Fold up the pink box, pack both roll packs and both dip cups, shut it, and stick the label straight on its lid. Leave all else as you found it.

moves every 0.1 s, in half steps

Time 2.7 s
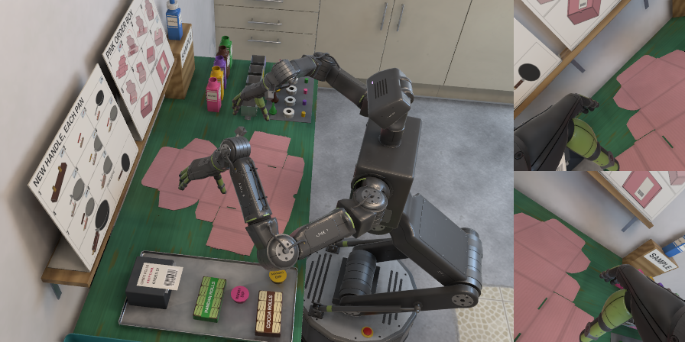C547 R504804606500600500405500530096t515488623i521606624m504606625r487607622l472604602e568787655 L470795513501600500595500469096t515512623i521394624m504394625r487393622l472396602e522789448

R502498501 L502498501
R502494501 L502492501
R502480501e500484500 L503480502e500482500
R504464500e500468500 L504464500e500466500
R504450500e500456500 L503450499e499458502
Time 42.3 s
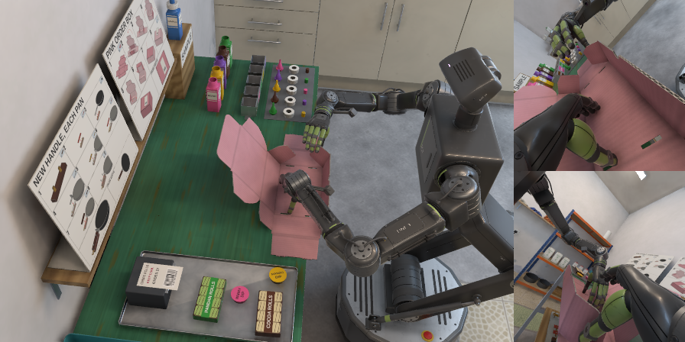C547 R560821578480567429480426436096t516486623i521606624m504606625r487607622l472604602e640824648 L538838539485599503488501401088t515505625i521402626m504402625r488401622l472401605e578794449

R475496439504472491500
R491502437504474491500t498502501
R505510437503480492500e456500472
R519516438500486493500t499504501 Li503501500
R533520445
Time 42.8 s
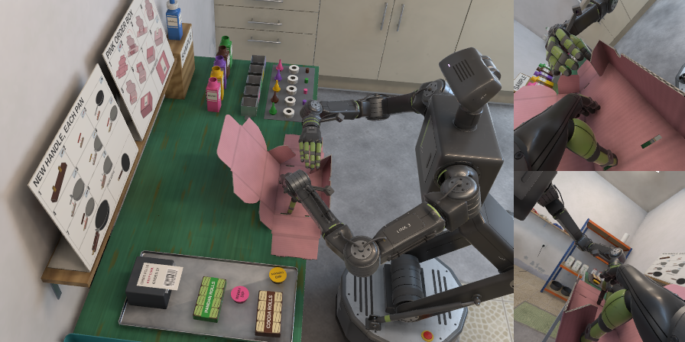C547 R559822561501570429489429430096t514487623i521606624m504606625r487607622l472604602e624824640 L538838539485599503488501401088t515505625i521402626m504402625r488401622l472401605e578794449

R535518461498498499500t501503501
R521508483
R505502496t502501501 Lt500501499
hold
Rt503500500
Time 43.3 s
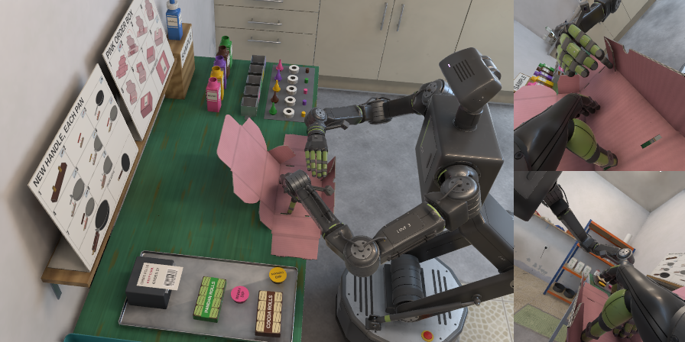C547 R563825556502570429489429430096t514489623i521606624m504606625r487607622l472604602e626827639 L538838539485599503488501401088t515505624i521402625m504402625r488401622l472401605e578794449

hold
hold
Rt503499500
hold
hold
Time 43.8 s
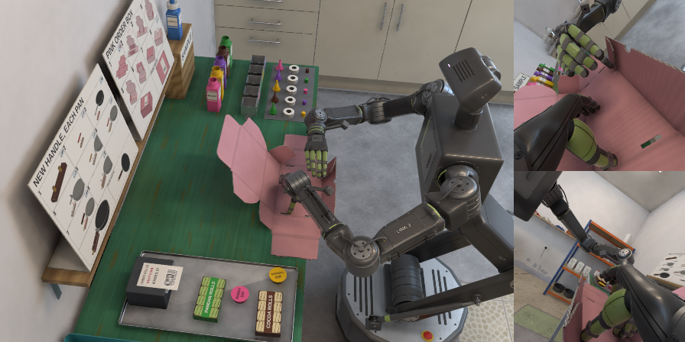C547 R563825556502570428489429430096t515489623i521606624m504606625r487607622l472604602e626827639 L538838539485599503488501401089t515505624i521402625m504402625r488401622l472401605e578794449

R492494512t502499500 Lt500500501
R473482535500502500500t502498500
R465474554501510503500
R474474562500520507500 Li502502501
R491476566499526509500t499500500
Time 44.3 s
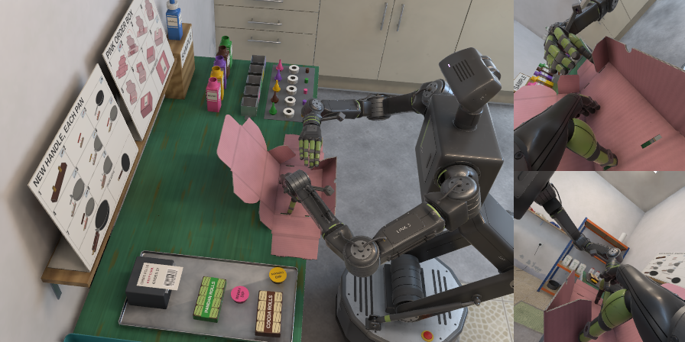C547 R557820566495570429486429431096t517487623i521606624m504606625r487607622l472604602e627824642 L538838539485599503488501401088t515505625i521402625m504402625r488401622l472401605e578794449

R505474570500528507500
R508478558500524504500e554482542
R505488529t499500500
R501498506500504500500 Lt501500499
hold
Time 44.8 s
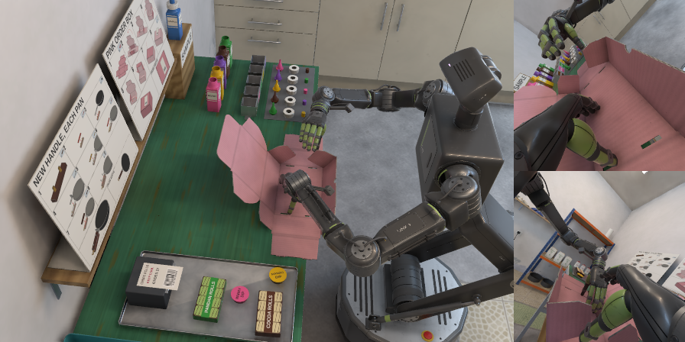C547 R558816577481569430478428434096t515488623i521606624m504606625r487607622l472604602e637821650 L538838539485599503488501401088t515505625i521402626m504402625r488401622l472401605e578794449

Li503501500
R500498500t500501500i500499501m500499500r500499500l500499500 Lt501499500m500501500r500501500l500499500
R500490504506498499500t500512502i500483502m500488500r500488500l500491505 L508494491492498497500t500499500i502502500l500501500
R496478509517496499500t500511501l500492504 L514454478496494495500t500498500
R495470508524496499500t500514501m500488500r500489500 L516428458501486491500i500502500
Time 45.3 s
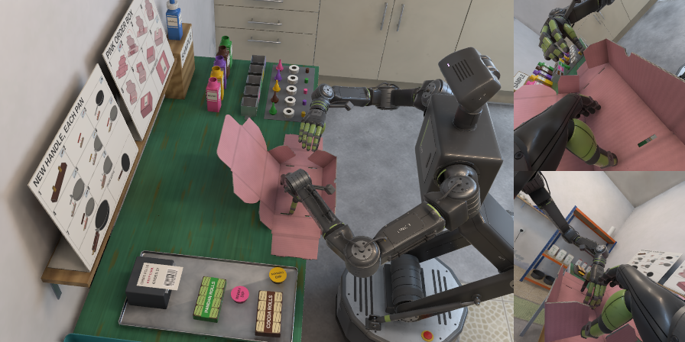C547 R557815578482573434478432430082t515497625i521592626m504597625r488597622l472598606e635818651 L539834537488599502490501401086t515504624i523403625m504402625r488402622l472404606e578792447

R496470502527496499500i500502499r500494500l501493503 L522434436504478486500i499500500
R495478497527496499500t500511501i500497500m500496500r500492500l500495502 L522454421505474482500t500500501
R492486490527496499500t500504500m500495500r500495500l500496501 L514466416504472479500i499499500
R488492485525496497500m500495500r500496500 L505474411505472477500e544480440
R486496484524496499500t500512499i500494500 L497480405505472477500
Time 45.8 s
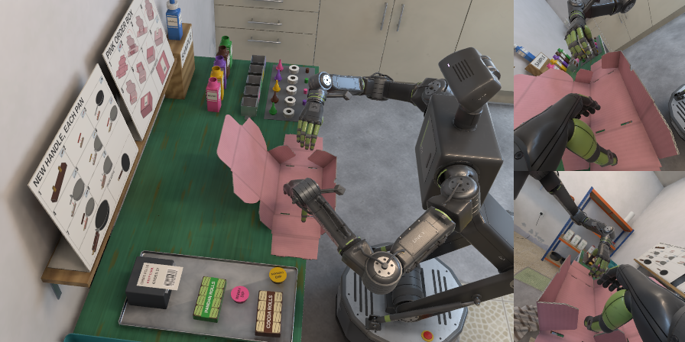C547 R555811577486588454479452415064t515508625i521587626m504588625r488588622l473589609e624809653 L544822516504600506514505401086t515503625i521403625m504402625r488402622l473405607e589787431

R488496482526496500500t500498500i500501500m500499500 L492486406505472477500
R488496482526496500500t500511499i500494499m500496499 L489492414506474476500
R488498482526496500500t500494500i500502500m500499500 L486496426506476476500
R488498482526496500500 L484502437506476476500
R488502482526496500500i500504500m500502500 L475510446506474476500
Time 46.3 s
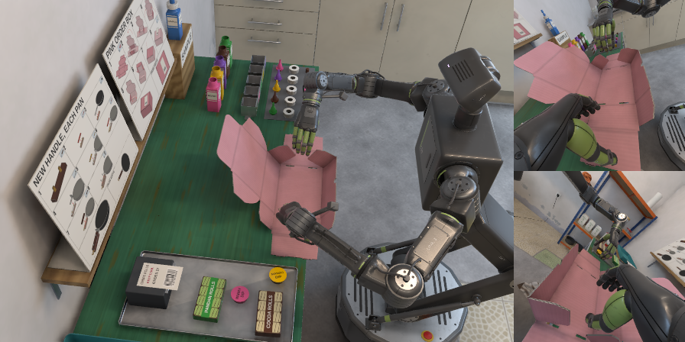C547 R551811574488596474482472406056t515513625i521584626m504585625r488587622l473589609e612802648 L541820496522597514536505407086t515503625i521402625m504402625r488402622l473405607e598785422

R489508481526496500500m500501500 L467518448506474476500
R487522475525496502500 L452530460507476478500
R489536469524496504500 L434544474507478478500
R491552470521496504500 L422550502506482480500e441520562
R492566478514496504500 L422548535505486484500e432520580
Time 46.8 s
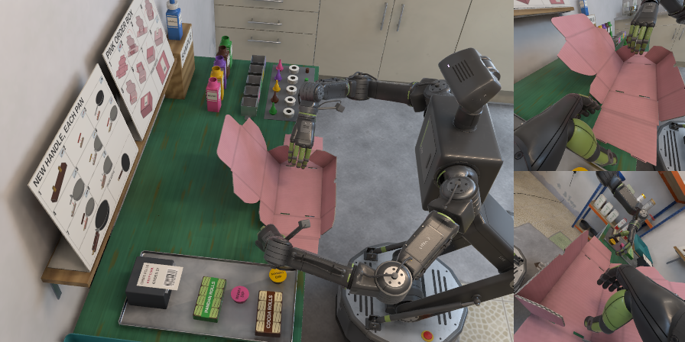C547 R547817567488599497486495401063t515508625i521586625m504586625r488587622l473589609e603800640 L528828486538588528557501418086t515503625i521402625m504402625r488402622l473405607e591790429

R499574487508498503500 L438532567504492493500e439516580
R502576494 L465518591502496497500e455510566
R505568496 L486506577e472506544
R504554498 L498500537
R503532499
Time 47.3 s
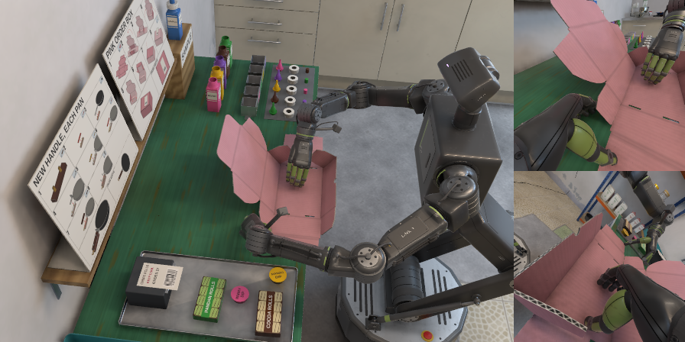C547 R546838565486599501487500401063t515508625i521586625m504586625r488587622l473589609e605807638 L517835503543584533561500421086t515503625i521402625m504402625r488402622l473405607e581792443

R502518501
hold
hold
Ri501503501
hold
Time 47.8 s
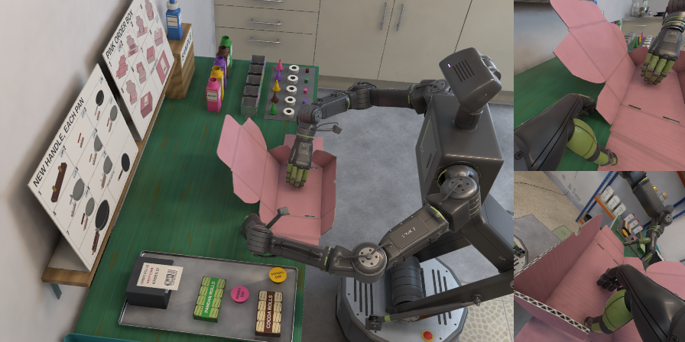C547 R546838564486599500487499401063t515507625i521584625m504586625r488587622l473589609e606808638 L517835503542585533561500421086t515503625i521402625m504402625r488402622l473405607e581792443

L501498503
R502518504i501504500
Rt499500499 L501498503
Ri500505500
hold
hold
